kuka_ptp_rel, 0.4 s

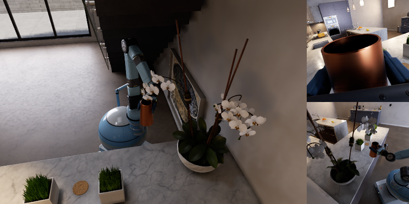R joints 38 -19 14 142 -116 51 -46, 500 -304 364, 36 -93 0, -93 -36 0, 88. Camera 1144 -1174 1290, -44 65 -62, 83 56 0

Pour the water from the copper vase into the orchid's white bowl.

PTP_REL {A1 -3.13, A2 -3.29, A3 7.17, A4 -3.27, A5 8.70, A6 -2.33, A7 -7.30}
GRIP(78.4)
